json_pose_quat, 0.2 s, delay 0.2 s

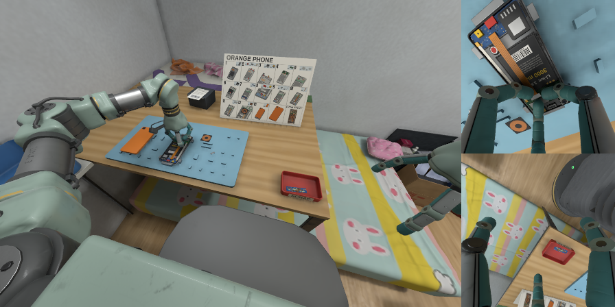R 334 -308 198, 0 0 -100, 0 100 0, 142, tips 0 -82 147, 71 41 147, -71 41 147. L 517 355 25, 0 0 -100, -1 100 0, 14, tips 0 15 132, 14 -8 132, -12 -6 131. Base. Camera 101 20 499, 64 17 -75, 26 -97 0
{"right": {"position": [0.334, -0.308, 0.198], "rotation": [0.001, -0.001, -1.000, 0.000], "gripper": 0.142, "thumb": [0.000, -0.082, 0.147], "index": [0.071, 0.041, 0.147], "middle": [-0.071, 0.041, 0.147]}, "left": {"position": [0.517, 0.355, 0.025], "rotation": [0.002, 0.003, -1.000, 0.000], "gripper": 0.014, "thumb": [0.000, 0.015, 0.132], "index": [0.014, -0.008, 0.132], "middle": [-0.012, -0.006, 0.131]}, "base": [0.000, 0.000, 0.000]}

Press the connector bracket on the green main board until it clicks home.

{"left": {"position": [0.517, 0.355, 0.033], "gripper": 0.015, "index": [0.014, -0.008, 0.133], "middle": [-0.013, -0.007, 0.132]}}
